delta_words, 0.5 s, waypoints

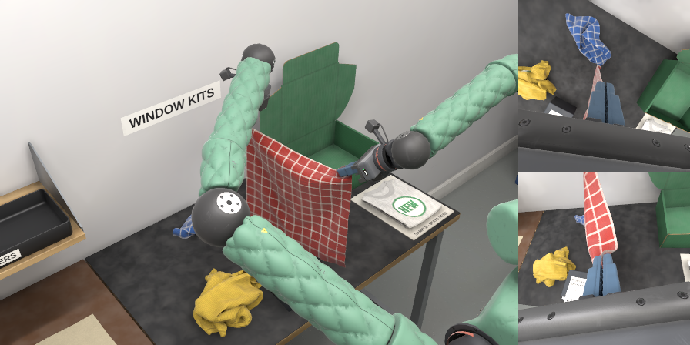R 206 875 1192, -64 61 47, 59 0 81, 2. L -46 845 1377, -17 98 12, 60 0 80, 1. Base. Camera 1223, -1 59 81, 100 2 0

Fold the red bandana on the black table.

R right 26 down 24 away 34 tipaway 0 close 2 L right 26 down 25 away 34 tipaway 0 close 1 B500500500
